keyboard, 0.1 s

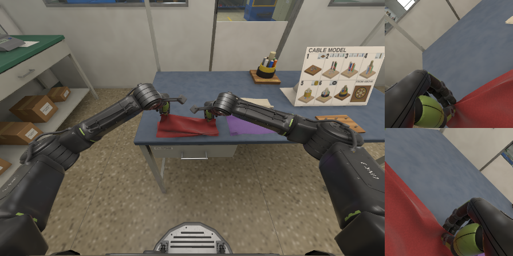R 77 485 491, -1 100 8, -16 -8 98, 0, tips 16 43 122, 21 58 125, 5 58 125, -12 54 122, -28 54 109. L -117 433 480, 0 99 13, -1 13 -99, 0, tips 15 -44 122, 21 -57 125, 4 -57 125, -13 -52 121, -27 -54 109. Base. Head 0 48. Camera 1320, 0 74 67, 100 0 0

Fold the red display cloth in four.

R> r5 s1
